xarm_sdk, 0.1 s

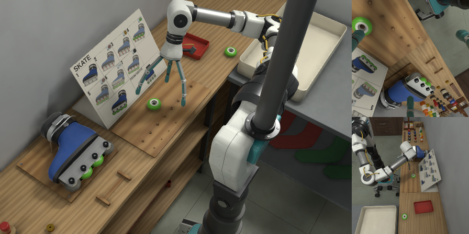R 410 -214 215, -5 38 -92, -37 85 37, 175, tips 0 -96 200, 83 48 200, -83 48 200. Base. Camera -178 689 1487, 30 -52 -80, -84 -55 4
arm.set_servo_cartesian([409.7, -213.7, 215.4, 158.1, 5.9, -158.7])
arm.set_gripper_position(850)
arm.move_thumb(0.0, -96.2, 199.6)
arm.move_index(83.2, 48.0, 199.6)
arm.move_middle(-83.2, 48.0, 199.6)
base.move(0.0, 0.0, 0.0)

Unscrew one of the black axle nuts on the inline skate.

arm.set_servo_cartesian([430.1, -141.6, 221.7, 156.4, 9.7, -146.4])
